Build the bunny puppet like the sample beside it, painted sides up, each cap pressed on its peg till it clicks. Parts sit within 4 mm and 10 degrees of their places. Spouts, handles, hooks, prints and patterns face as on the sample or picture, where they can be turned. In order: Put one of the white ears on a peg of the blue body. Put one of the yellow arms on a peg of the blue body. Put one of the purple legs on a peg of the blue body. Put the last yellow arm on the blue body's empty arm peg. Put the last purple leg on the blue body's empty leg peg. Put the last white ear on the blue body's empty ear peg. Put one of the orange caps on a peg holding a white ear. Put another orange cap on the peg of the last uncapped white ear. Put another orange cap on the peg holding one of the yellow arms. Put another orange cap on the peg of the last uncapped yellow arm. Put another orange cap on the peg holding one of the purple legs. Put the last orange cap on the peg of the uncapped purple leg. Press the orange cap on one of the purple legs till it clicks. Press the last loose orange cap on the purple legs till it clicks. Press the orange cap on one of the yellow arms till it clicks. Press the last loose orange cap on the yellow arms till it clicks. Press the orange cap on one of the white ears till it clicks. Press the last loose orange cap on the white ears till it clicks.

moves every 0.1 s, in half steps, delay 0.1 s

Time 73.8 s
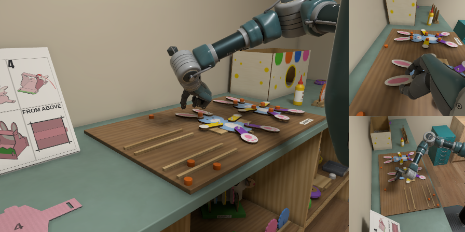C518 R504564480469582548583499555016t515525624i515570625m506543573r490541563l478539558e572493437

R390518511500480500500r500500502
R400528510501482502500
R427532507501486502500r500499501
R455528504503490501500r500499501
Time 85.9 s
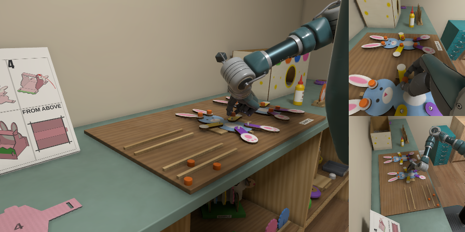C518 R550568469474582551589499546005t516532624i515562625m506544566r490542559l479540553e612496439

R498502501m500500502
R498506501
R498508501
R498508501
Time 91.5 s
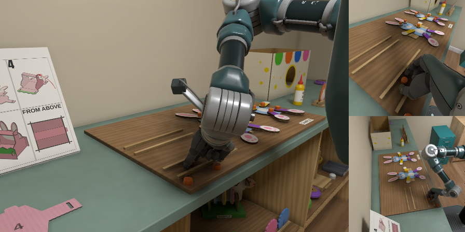C518 R509575393458587527554500584014t515526624i515567625m507543574r490540566l478539559e541492420

Rt500508500i501492500
Rt500503499i500496499m500500499l501500499
Rt500505498i500495498m500500497r500500497l501500497
hold
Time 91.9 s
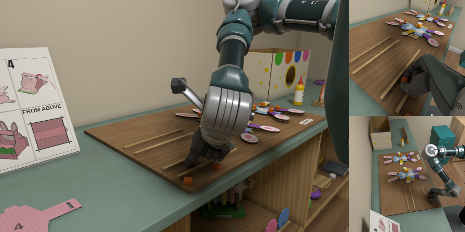C518 R509575393458587527554500584005t515532624i516561625m507544573r490540565l479539558e541492420

Rt501507499i501494499m500500497r500500497
Rm500500497r500500497l500500498
Rm500500497l500500498
Rm500500497r500500497l500501498
R501500497
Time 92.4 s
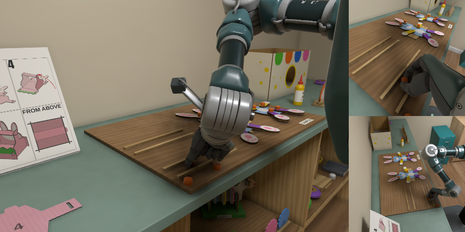C518 R509575393458587527554500584005t515533624i516561626m507544568r491540560l479540554e540492420

Rm500500497r500501498l500501498
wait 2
R502486506500502500500m500501499r499501499
R508470516500504500500
R520458542500510500500
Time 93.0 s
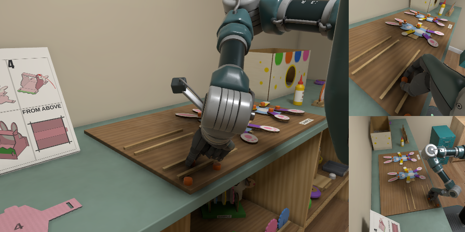C518 R510573394458587527555500584005t515533624i516561626m507544565r490541558l478541553e543490421

R530456566502516499500
R536464583500520500500
R538474589500522500500
R541484592500524500500
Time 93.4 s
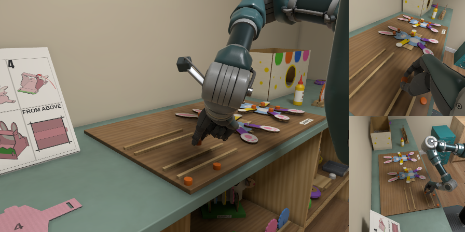C518 R516565409462587532564500577005t515533624i516561626m507545565r490542558l478541553e559482430

R541490592502524499500
R542496594502524499500
R540498594502524499500
R540504594500524500500
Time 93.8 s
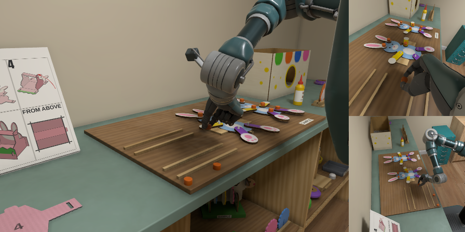C518 R526563432469587539578500563005t515533624i516561626m507545565r490542558l478541553e576481436

R539508592500524500500e563500511
R538514589502522499500
R535518581502520499500
R530520564502516499500e539528510
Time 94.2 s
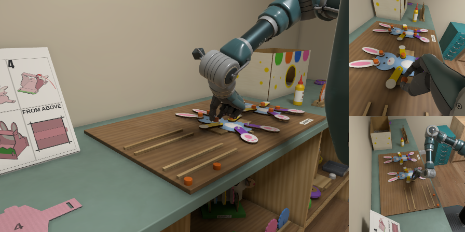C518 R534566452476587543587500549005t515533624i516561626m507545565r490542558l478541553e588482438

R520516542501510502500e535532510
R511508520e521524506
hold
R499498496502500499500
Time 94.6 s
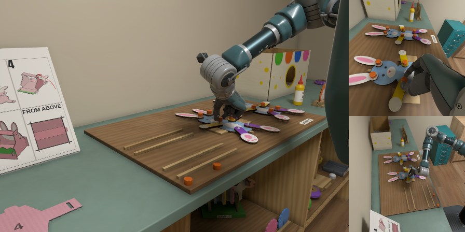C518 R537569458477587544589500545005t515533624i516561626m507545565r490542558l478541553e592487439

hold
R499500498
R500502500
R500504500
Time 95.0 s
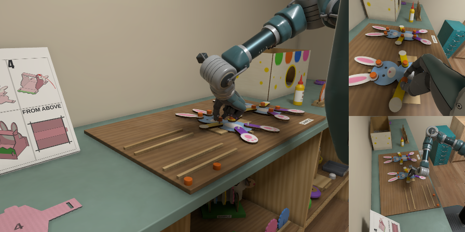C518 R537569458477586545589500545005t515533624i516561626m507545565r490542558l478541553e592487439

R499506498
R499508496
R499508498
R499506498
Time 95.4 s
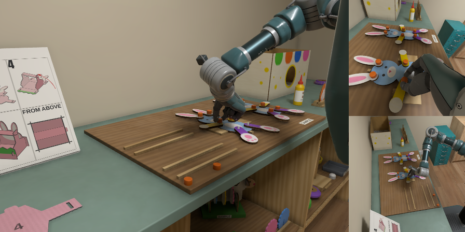C518 R537571458477586545589500545005t515533624i516561626m507545565r490542558l478541553e591488439

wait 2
Rt500504499i501495499
R501502497t500501500i500498500
Rt500499500i500501500
Rt500499500i500501500
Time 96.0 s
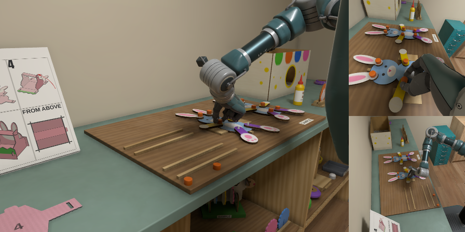C518 R537571458477586545589500546006t516532625i516562626m507545565r490542558l478541553e591488439

R499500498t500498500i500502500
R499496498t500498500i500503500
R499492498t500494500i500506500m500500502r500500501l500500501
R498486494500498500500t499494500i499506500m500499505r500499504l501498503
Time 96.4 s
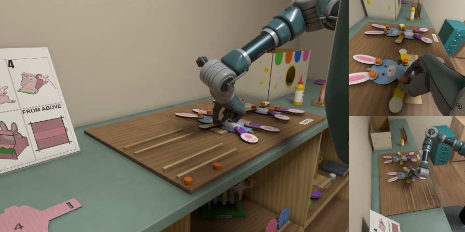C518 R537571458477586545589500545011t516529625i516565626m507545565r490541558l478541553e591488439

R494476483500496500500m500500506
R489468466500494500500t500498500m499500506l501498503
R479466437500488500500m499500502r500500502l500500502
R470468411500480500500m500500502r500500502l500500502
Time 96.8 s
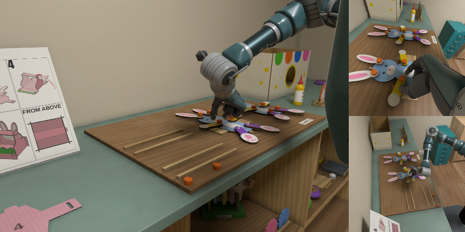C518 R535565452475587543587500550017t515525625i515570626m506544572r490540562l479539557e590485439

R464474396500474500500m500500502r500500502l500500502
R462484392500472500500r500500502
R462492391500472500500r500500502l500500502e428492486
R462498391500470500500m500500501r500500502
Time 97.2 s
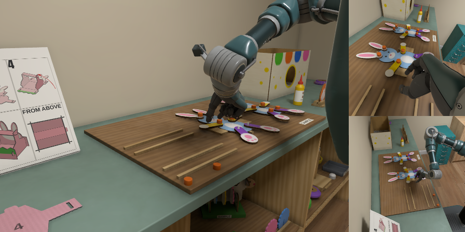C518 R526561427466586537573500568018t515524625i515570626m506544573r490540565l478539559e578483437

R462500391500468500500
R462504391500468500500e407492468
R462508391500468500500e396484452
R462512391499468498500e398496447
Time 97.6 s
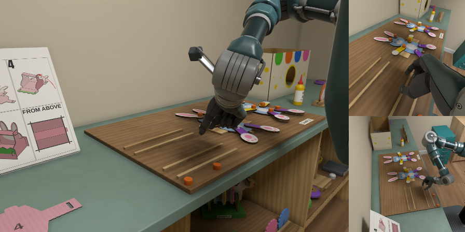C518 R518562406459586529558500581017t515524625i515570626m506544574r490540566l478539560e558481429

R462518392499470498500e405518447
R463522394500472500500e410532445
R464528398500474500500e415534440
R467532406498476501500e429548445
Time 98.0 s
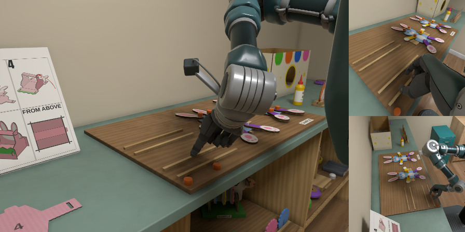C518 R510567384454587521540499592017t515524625i515570626m506544574r490540566l478539560e538487416

R474530427498480501500e456562468
R484524451500488500500e477564487
R494514475500494500500e492544494
Re500516500
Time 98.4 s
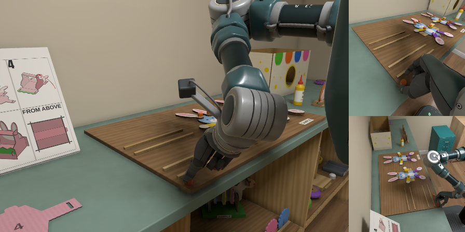C518 R506572373453587516531500595017t515524625i515570626m506544574r490540566l478539560e531498411

hold
R500498500
hold
hold
R500500500
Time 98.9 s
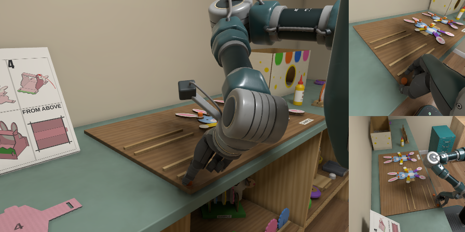C518 R506572373453587515531500595017t515524625i515570626m506544574r490540566l478539560e531499411

hold
R500500500
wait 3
R501506497e501510502
R502512499501500502500e504522505
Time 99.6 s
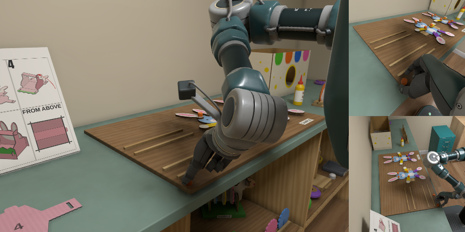C518 R506573373453587515531500595017t515524625i515570626m506544574r490540566l478539560e531499412

R500516500
R500516500e509530510
Re509526508
hold
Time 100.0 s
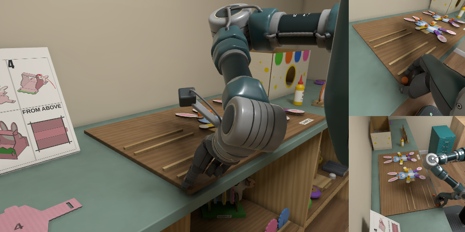C518 R506575374452586516531500595017t515524625i515569626m506544574r490540566l478539560e532505413

hold
R501502496
Rt500503500i500496500
R501498497t500509500i500490500
R501496497t500503499i500495499
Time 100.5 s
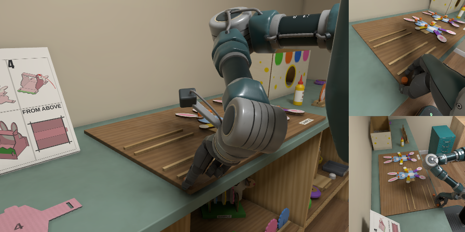C518 R506575374452586516531500595016t515526625i515569626m506544574r490540566l478539560e533505413

Rt500507498i500491497m500500498r500500499l501501498
Rt500508498i501492498m500500497r500500497l501500497
Rt500499501i500500501m500499501r500500501l501500500
Rt500499500i500501500m500499501r500500501l500500501
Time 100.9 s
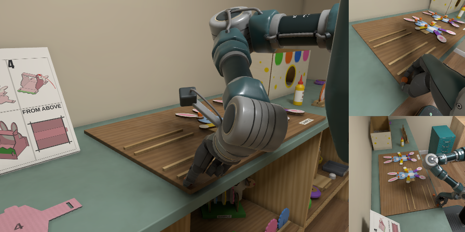C518 R506575373452586515531500595006t515531624i516561625m506544572r490540564l479539558e533505413

Rt501503499i501496498m500500498r500501499l500501499
Rm500500497r500500497l500500497
Rt500506499i500495499m500500497r500500497l501500497
Rm500500497r500500497l501500498
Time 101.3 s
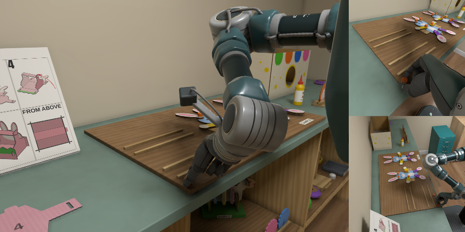C518 R506575373452586515531500595006t515531624i516560624m506544571r490540563l479539557e533505413

R501500496m500500497r500500497l500501498
Ri501494499m500500497l500500498
Rt501506499m500500497r500500497l500500498
Rm500500497r500501498l500501498
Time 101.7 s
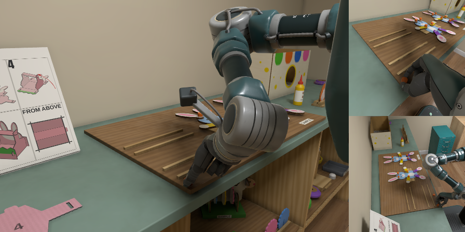C518 R506575373452586515531500595005t515532624i516560625m507544567r490540560l479540554e532505413

R503490503500502500500e501482502
R508476510500504500500e504456507
R518462530500508500500i501494498m500501499r500501499e513422508
R535456554500516500500e531396517
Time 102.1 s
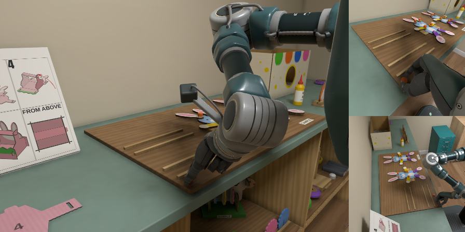C518 R507572375452586516532500595005t515532624i516560625m507544565r490541558l479541553e533496414

R546458575500524500500e552400531
R554468585500528500500e572432546
R555476589499530498500e585458554
R555484591499530498500e585452539
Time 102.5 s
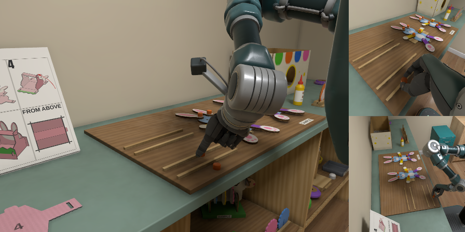C518 R519563394456586525550501586006t515532624i516560625m507545564r490542558l479541552e547480422

R555490589502532499500e581454534
R555494589502532499500e588472536
R555498589500532500500e600500543
R555502591500532500500e607510543
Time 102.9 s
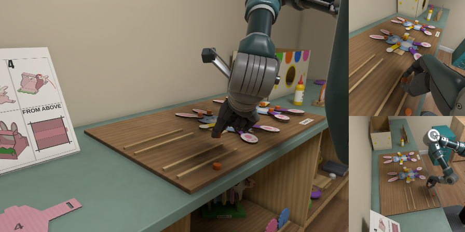C518 R529562411462586533567501575006t515532624i516560625m507545564r490542558l479541552e567474431

R555506591502532499500
R553508590502530499500
R552512586502528499500
R552518586500526500500e592534516
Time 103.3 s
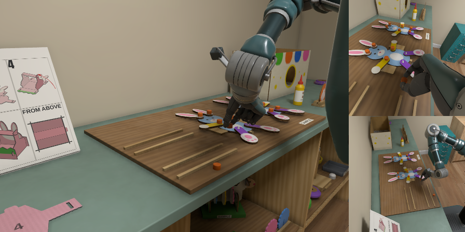C518 R541564431470586541581501558006t515532624i516560625m507545564r490542558l479541552e587476436

R543520574500522500500e583546515
R535520554502516499500e563546511
R519514532502508499500e535532505
Re518518503
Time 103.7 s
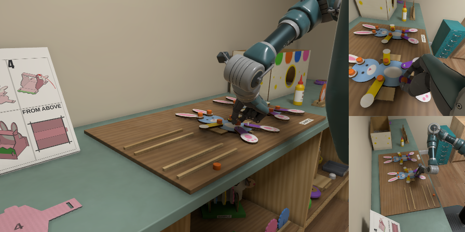C518 R550568446477587544589501546006t515532624i516560625m507545564r490542558l479541552e600485439

hold
R501498496
hold
R501500497
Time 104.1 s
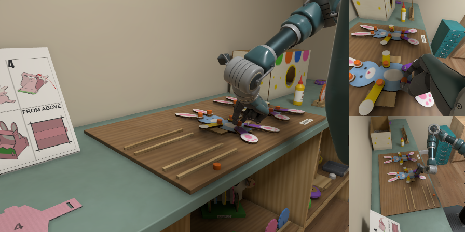C518 R550568447477586545589500546006t515532624i516560625m507545564r490542558l479541552e601485439

R501504497
R501508497
R501508497
R499508498
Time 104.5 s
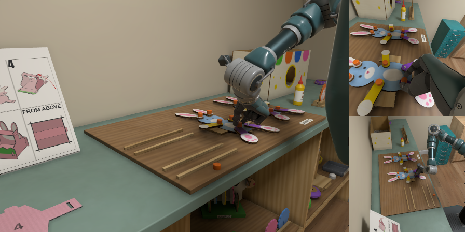C518 R550570447477587544589500546006t515532624i516560625m507545564r490542558l479541552e600486439

R499508498
hold
R501502497
hold
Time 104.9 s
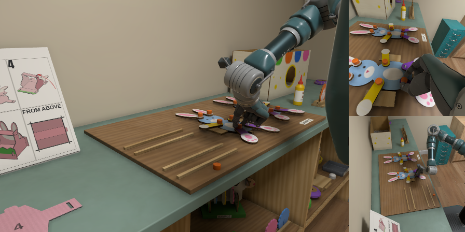C518 R550571447477586545589500546006t515532624i516560625m507545564r490542558l479541552e600487439

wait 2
Rt500504499i500497499
R499502498t499500500i500499500
Rt500499500i500501500
Rt500498500i500502500
Rt500498500i500503500
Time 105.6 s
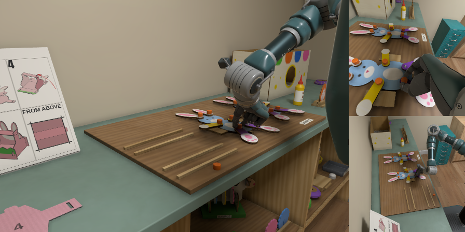C518 R550571447477586545589500546007t516530625i516561625m507545564r490542558l479541552e600487439

R499498498t500497500i500503500
R501492497t500495500i500506500m500500502r500500502l500500502
R500486494i499506500
R494476483m500499507r500499506l500498505
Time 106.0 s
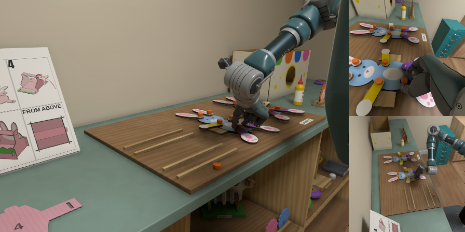C518 R551571447477587544589500546014t515526625i516566625m507545565r490542559l478541553e600486439

R486468469500498500500m500499507
R472466442500494500500m500499506r500499505l500499504
R462472418500490500500
R455482401500488500500m499500502e412492495
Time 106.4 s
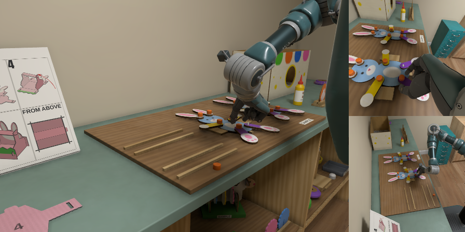C518 R547564439475586544588501548017t515525624i515569625m507543573r490541565l478539558e593484438

R453490397500486500500l501500501e397498488
R452498394500486500500e384492480
R453504396500486500500e366474458
R453510396500486500500e360474441
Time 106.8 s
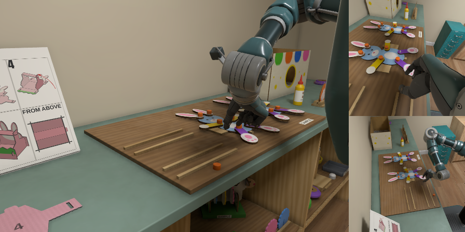C518 R535563414471586541582501558017t515524625i515569625m506543574r490540566l479539559e567481433

R453516397500486500500e375502440
R457526403500486500500
R463530413500488500500
R472530434498492501500
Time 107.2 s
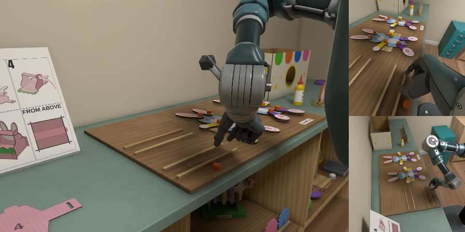C518 R527567396468586539577500564017t515524625i515569625m506543574r490540566l479539560e543485421

R481524456498494501500
R491514478
hold
hold
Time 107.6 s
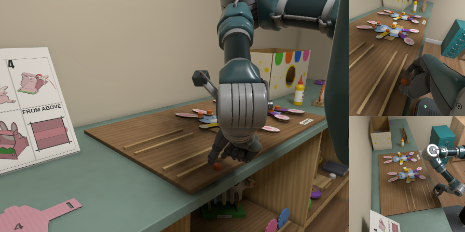C518 R524572388466586537574500567017t515524625i515569625m506543574r490540566l479539560e537490417

hold
hold
R499506498
R500514500
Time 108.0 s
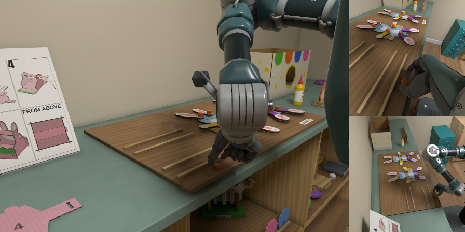C518 R524572389466586537574501567017t515524625i515569625m506543574r490540566l479539560e537490417

R500518500
R500518500
hold
R499504496501500497500
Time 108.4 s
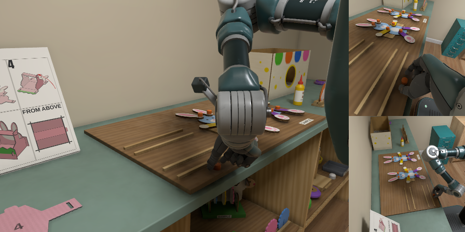C518 R524575389466586537574501567017t516524624i515569625m506543574r490540566l479539560e537492417

Rt499500500
hold
Rt499502500i500498500
R502498499t499508500i500493500
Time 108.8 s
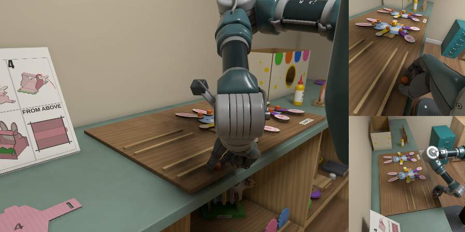C518 R523575389467587537574500567016t516525624i515569625m506543574r490540566l479539560e536492416

R502496499t499511500i501489500
Rt499502500i500498500
R499498496t500506498i500494498m500500498r500500498l500500498
Rt501507498i501494498m500500497r500500497
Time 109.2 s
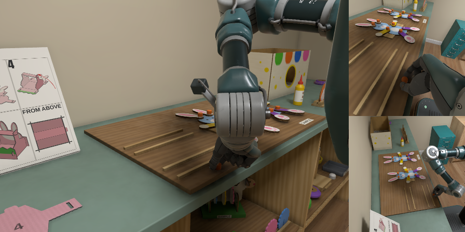C518 R524575389467587537574500567006t515532624i516562625m506543574r490540565l479539559e537492417

Rt501508498i501493498l501500497
R502496499m500500497r500500497
R506482506500502500500m500500497r500500497l501500498
R513468519m500500497l500500498
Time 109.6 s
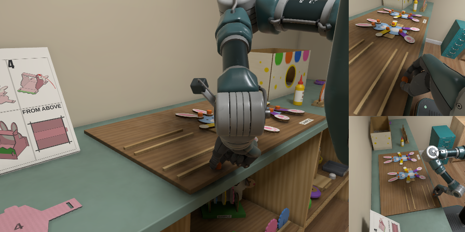C518 R524573390467587538575499567004t515533624i516561625m506544570r491540562l480539556e538491417

R525458544500504500500m500500497r499500497l500500498
R538456570501508502500e580440545
R548462587501512502500m500500497r500501498l500501498e600434547
R552472592500512500500e609446544
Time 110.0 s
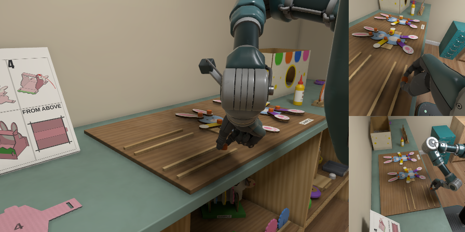C518 R533564406469586539579501562004t515533624i516561625m506544566r490541559l479540553e553479426

R554482594500512500500
R554490594502512499500m500501499r499501499l500501499
R553496596502512499500
R552500594500512500500
